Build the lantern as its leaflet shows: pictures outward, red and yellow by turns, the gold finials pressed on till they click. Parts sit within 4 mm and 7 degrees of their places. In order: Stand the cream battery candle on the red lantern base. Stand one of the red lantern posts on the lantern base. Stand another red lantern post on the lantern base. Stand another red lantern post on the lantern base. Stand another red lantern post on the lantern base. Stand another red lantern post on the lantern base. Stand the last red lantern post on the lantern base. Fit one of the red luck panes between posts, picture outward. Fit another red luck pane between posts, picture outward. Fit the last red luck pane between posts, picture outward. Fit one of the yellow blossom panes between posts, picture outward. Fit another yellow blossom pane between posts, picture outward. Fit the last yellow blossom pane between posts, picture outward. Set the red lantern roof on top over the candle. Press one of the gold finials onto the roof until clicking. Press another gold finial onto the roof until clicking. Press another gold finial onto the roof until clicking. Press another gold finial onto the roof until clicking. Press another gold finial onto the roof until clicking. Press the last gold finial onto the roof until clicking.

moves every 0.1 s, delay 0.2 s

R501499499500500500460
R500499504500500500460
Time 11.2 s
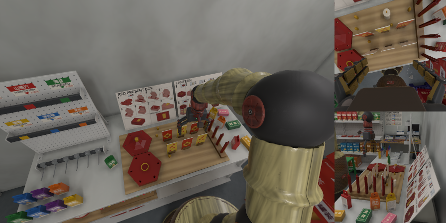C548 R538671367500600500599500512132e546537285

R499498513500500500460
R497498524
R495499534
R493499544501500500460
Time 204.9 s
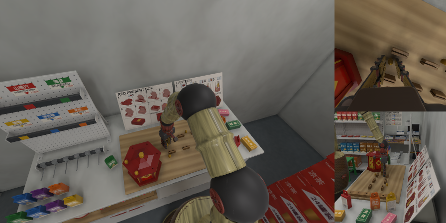C549 R502726377500600500575500566029e524570321

hold
hold
hold
hold
hold
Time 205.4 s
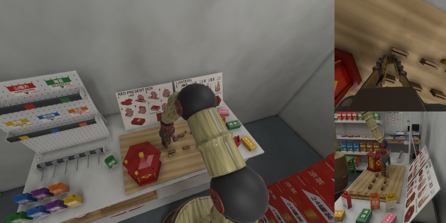C549 R502726377500600500575500566016e524570321

hold
hold
hold
hold
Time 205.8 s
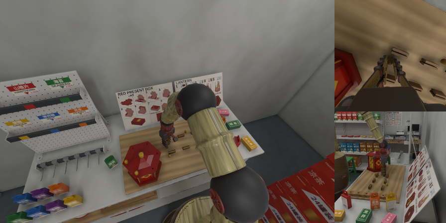C549 R502726377500600500575500566015e524570321

R501488499
R501476499
R500461498
R500452496
R499443493
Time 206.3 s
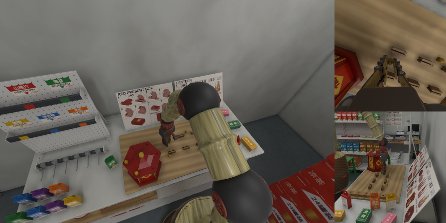C549 R502717376500600500575500566015e525564316

R498440488
R495439483
R492443477
R489450467
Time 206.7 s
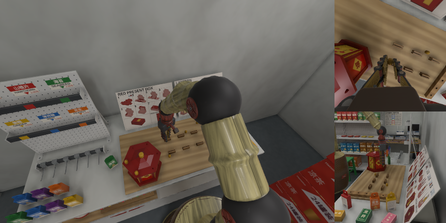C549 R501693372500600501575500566015e530550301

R487459457
R485473449
R483485444
R482495442
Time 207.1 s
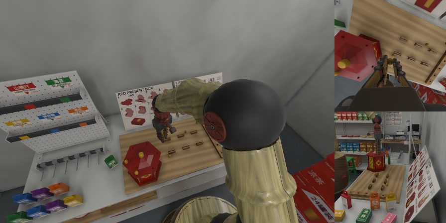C548 R495676355500600501575499566015e533540282

R482500443
R485504449
R487507457
R491510468
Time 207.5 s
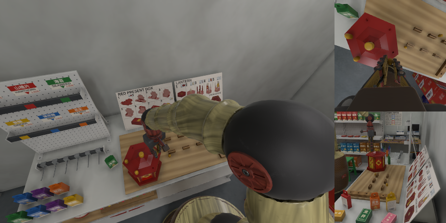C548 R487675332501600501575499566015e536537269

R495512478
R498510488
R500507495
hold
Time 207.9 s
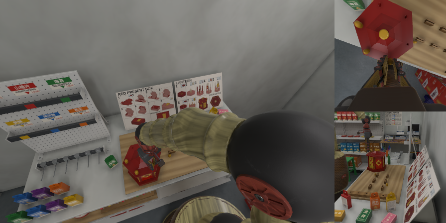C548 R484680322500600500575500566015e535538268

R501500499
hold
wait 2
R501500499
R502502499
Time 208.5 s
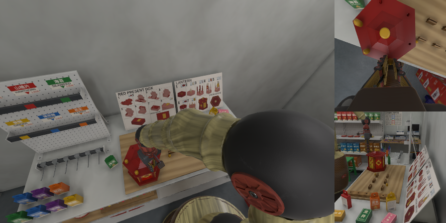C548 R484681322500600500575500566015e534538268

R502503499
R502504499
R501504499
R501504499
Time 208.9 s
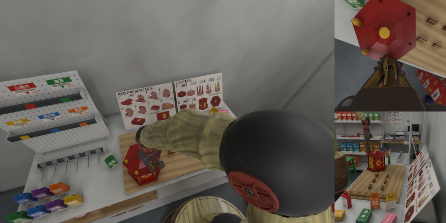C548 R484683322500600500575500566015e534538269

R501504499
R501504499
R502505499
R502507498
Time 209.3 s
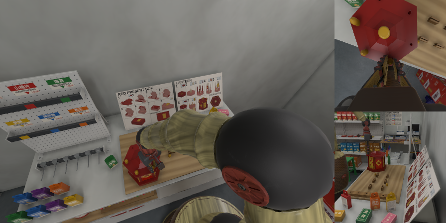C548 R484685322500600500575500566015e533539270

hold
hold
R502502498
R502498498500500500510
hold
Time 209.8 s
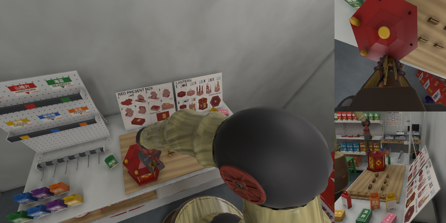C548 R484685323500600500575500566015e532539271

hold
hold
R501497499
hold
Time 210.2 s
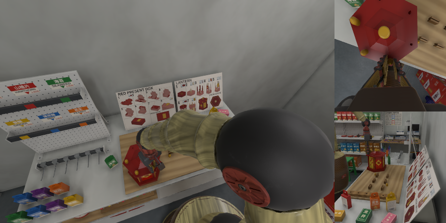C548 R484685322500600500575500566015e533539270

hold
hold
hold
hold
R501490499
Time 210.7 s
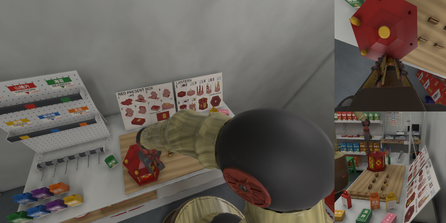C548 R484685322500600500575500566025e533539270

R502480500
R506472506500502500500
R512470515500503500503
R520479530500505500500
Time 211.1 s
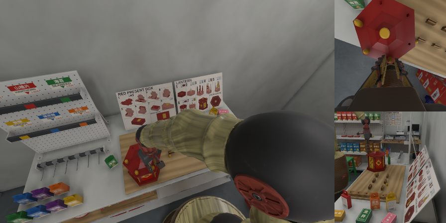C548 R485678323500600500576500565025e537537266

R528493543500507500500
R532504549500509499500
R532512548500510499500
R528526540501510499500
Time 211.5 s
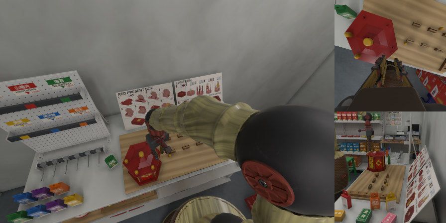C548 R495674340499600500582501558028e537537272

R523540531501511499500
R516551521501511499500
R511555514502510499500
R508553507502508500500
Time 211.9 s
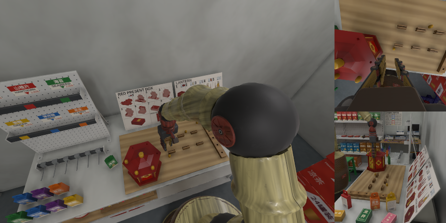C548 R504690354499600499590501544028e533544289

R505548503502506500500
R504540500501505500500
R502532499501504500500
R501521499
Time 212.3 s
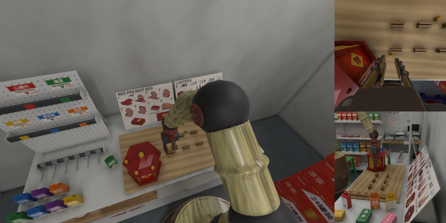C549 R507711357500600499594500534028e529555303

R501514498
hold
R502501499
hold
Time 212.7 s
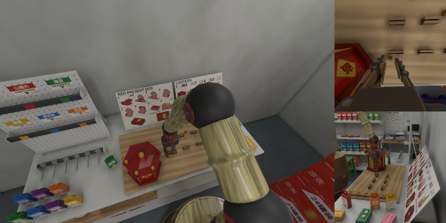C549 R507718357500600500594500533028e527559307

R501499499
hold
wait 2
R500499499
hold
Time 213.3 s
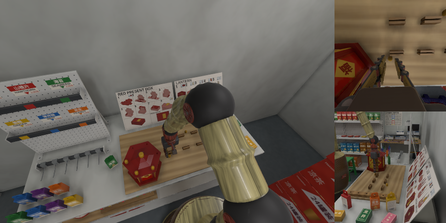C549 R507718357500600500594500533028e527559307

hold
hold
R501505499
R501512499
R501516499
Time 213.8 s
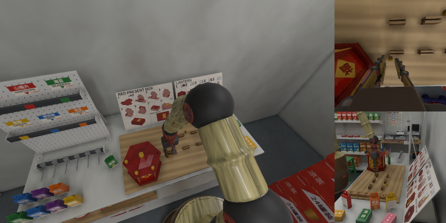C548 R506718357500600500594500533028e527559308

R501514499
R501510498
R501504499
R501500499
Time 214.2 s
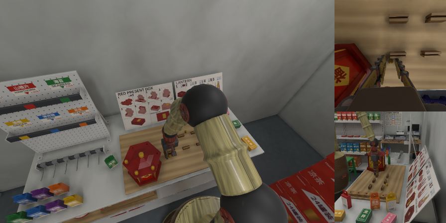C549 R506725356500600500594500533028e525564311

R501499499
R501499499500501500480
hold
hold
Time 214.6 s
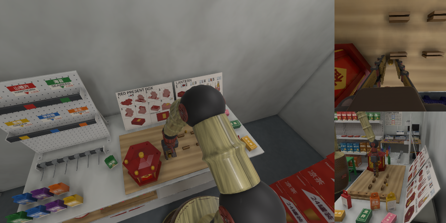C549 R506726357500600500595500533028e525564312

hold
hold
hold
hold
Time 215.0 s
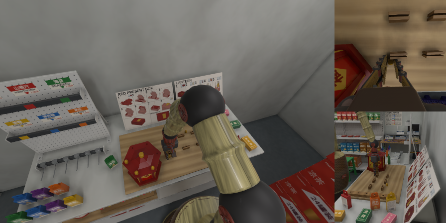C549 R506726357500600500595500532017e525564312

hold
hold
hold
R501489499
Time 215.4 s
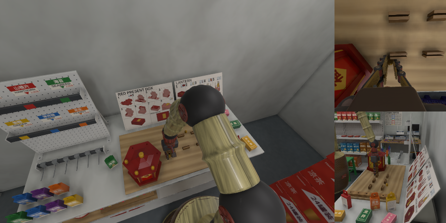C549 R506726357500600500595500532016e525564312

R501478499
R500464499
R499454499500499500500
R497445500
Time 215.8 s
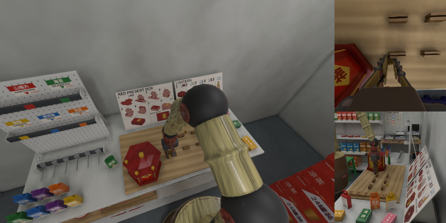C549 R506720356500600500595500532016e527559306

R494440499
R487438498499499500500
R481440497
R471446496499499500500
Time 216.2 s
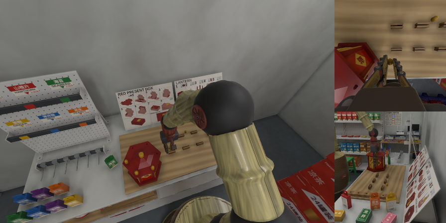C548 R504697356500600501594500533016e532546292

R461454495
R451468494499499500500
R444481493
R440493492499499501500
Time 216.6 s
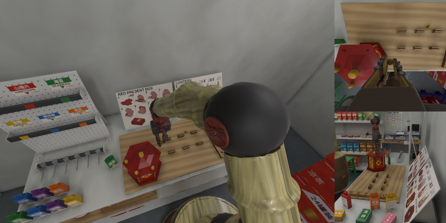C548 R489675355500600501594499534016e530541284

R441500492
R448506493500499501500
R457509494
R470513495
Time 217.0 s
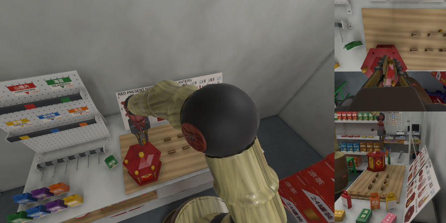C548 R465674352501600500594499535016e519544287

R482515496
R492513498
R498508499
R501503499
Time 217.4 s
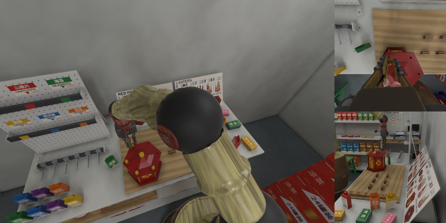C548 R453680350501600500593499536016e513548290

hold
hold
hold
R501501499
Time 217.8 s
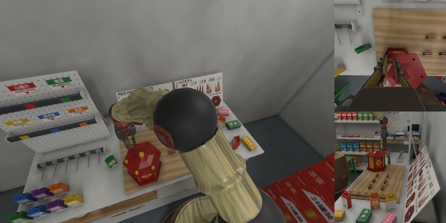C548 R453681350500600500593500536016e512549290

R502503500
R502504500
R502504499
R501504499
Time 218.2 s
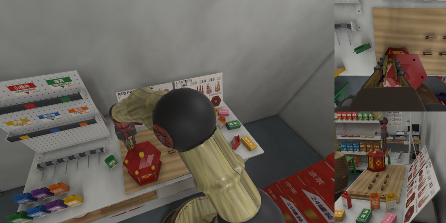C548 R453683350500600500593500536016e512549291

R501504499
R501503499
R501504499
R502506498
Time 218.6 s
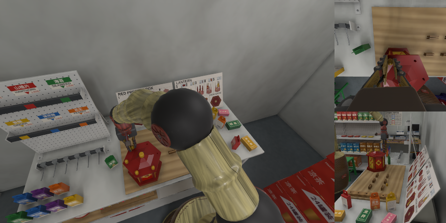C548 R453685351500600500593500536016e511550292

R502508498
hold
hold
R502502498
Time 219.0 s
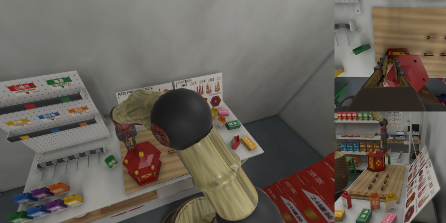C548 R452686351500600501593500536015e510551292

R502498498499499500510
hold
hold
hold
hold
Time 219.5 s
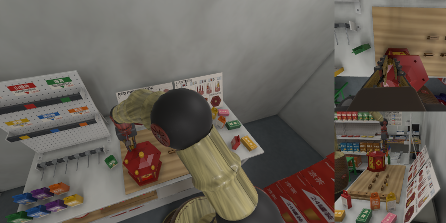C548 R453685350500600500593500537015e511550291

R501497499
hold
hold
hold
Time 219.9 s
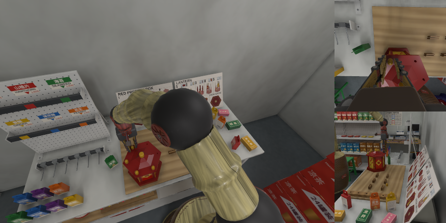C548 R453685350500600500593500537026e511550292

R501489499
R503479500500501500503
R509469504
R518467509500502500500
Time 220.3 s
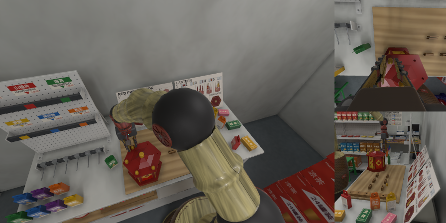C549 R453681350500600500593500536026e513548290

R532475519500503500500
R545487528500504500500
R552496532500506500500
R553498533500507499500
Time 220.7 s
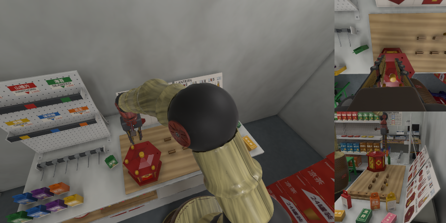C548 R466671359499600500595501532029e521544290

R553499532500507499500
R553498532501507499500
R554498532501507499500
R554499532501508499500
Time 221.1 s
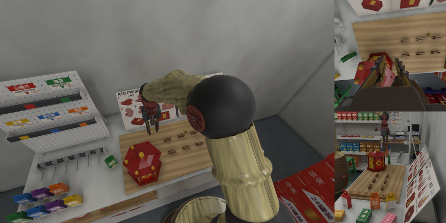C549 R488671373499600499598501522029e528545294

R553501533501508499500
R552503533501508499500
R551509532501508499500
R550518530501508499500
